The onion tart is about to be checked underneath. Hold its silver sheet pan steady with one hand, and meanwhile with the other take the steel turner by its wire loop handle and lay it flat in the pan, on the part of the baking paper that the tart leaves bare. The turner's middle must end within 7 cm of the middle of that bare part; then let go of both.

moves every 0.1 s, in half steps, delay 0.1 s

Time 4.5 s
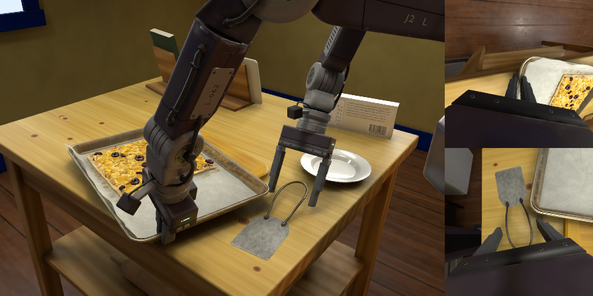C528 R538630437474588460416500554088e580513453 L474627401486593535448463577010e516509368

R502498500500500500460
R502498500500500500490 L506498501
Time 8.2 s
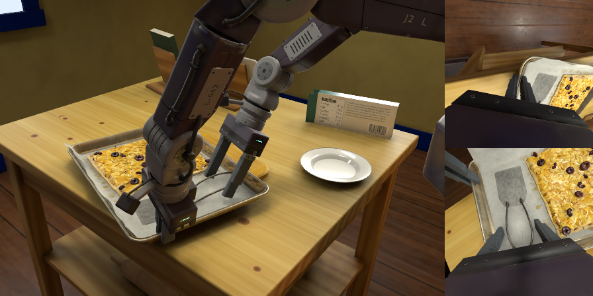C528 R497625442458588478453499588078e575527443 L473627401486593535448463577010e516509369

R508492503 L506498499498500498528
R512480503
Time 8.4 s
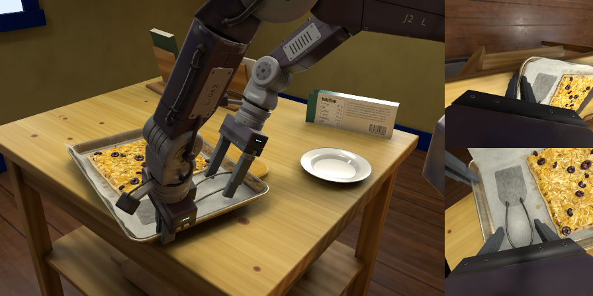C528 R498625442459588478453500588078e575527443 L473627401486593535448463577015e516509369

R517460508 L508490497
R523434511 L509476493
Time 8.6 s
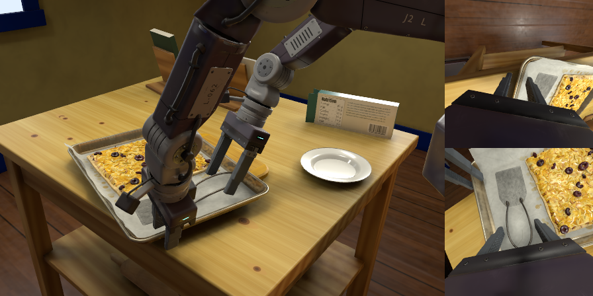C528 R498623442459588478453500588078e575525443 L474626401487593534448464577038e516509369

R525416511 L512448483500500500500
R523408507 L513416475
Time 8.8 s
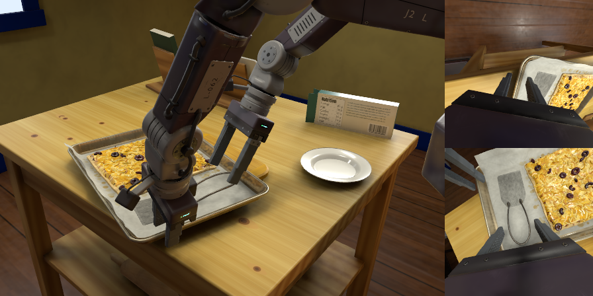C528 R500616444458588478453500588078e576517444 L474623400487593534448464577038e517507368

R518412504 L513400475
R512420503 L512402481
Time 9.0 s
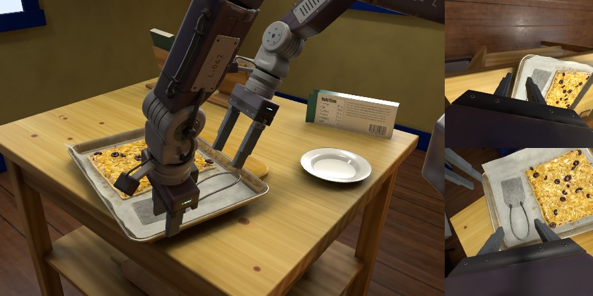C528 R503604444458588478453500588078e579504444 L475611396487593535448464577038e521495365

R508438503 L509422491
R506458501 L504448496
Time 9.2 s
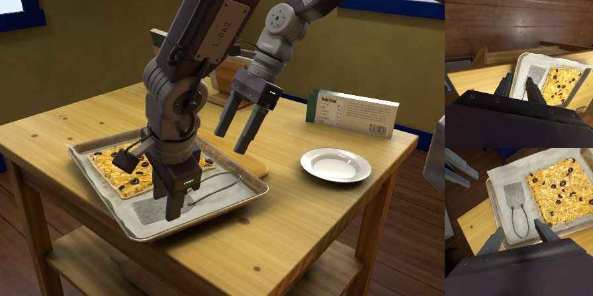C528 R503598445458588478453500588078e580501444 L476604395486593535448464577038e522491364

R504478500 L502472498
R502490500 L502488498
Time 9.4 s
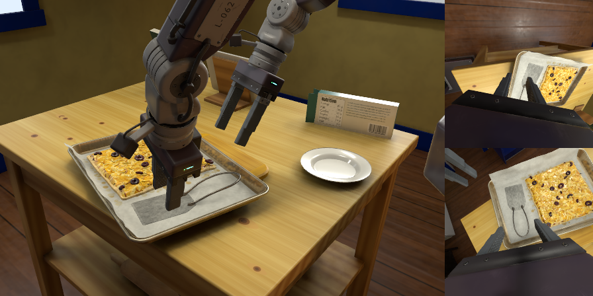C528 R503595445458588478453500588078e581498444 L476600395487593534448464577038e525487364

hold
hold
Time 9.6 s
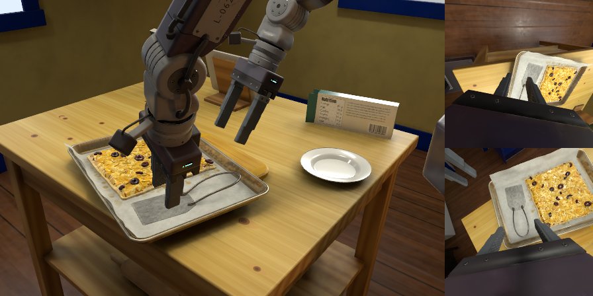C528 R503595445459588478453500588078e582498444 L476599395487593534448464577038e525487363

hold
hold
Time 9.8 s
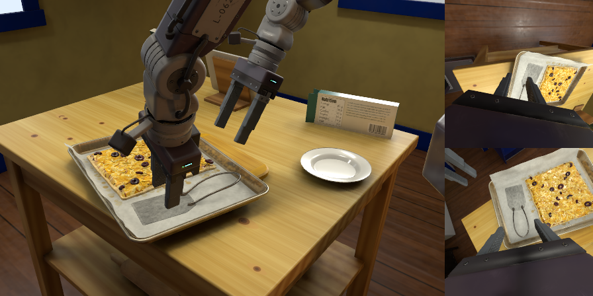C528 R503595445459588478453500588078e582498444 L476599395487593534448464577038e525486363

hold
hold
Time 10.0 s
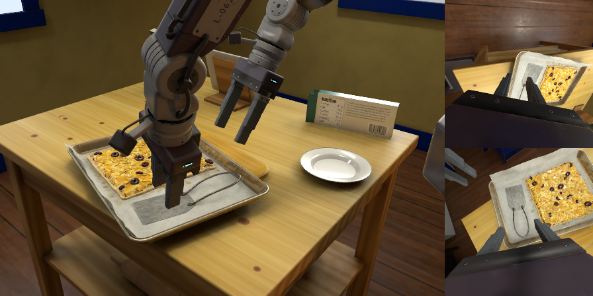C528 R503594445459588478453500588078e582498444 L476599395487593534448464577038e525486363

hold
hold
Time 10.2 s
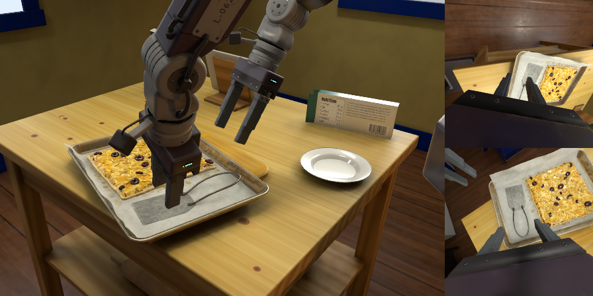C528 R503595445459588478453500588078e582498444 L476599395487593534448464577038e525487363

hold
hold
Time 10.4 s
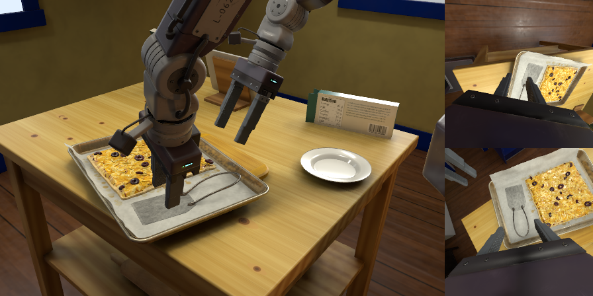C528 R503595445459588478453500588078e582498444 L476599395487593534448464577038e525487363

done
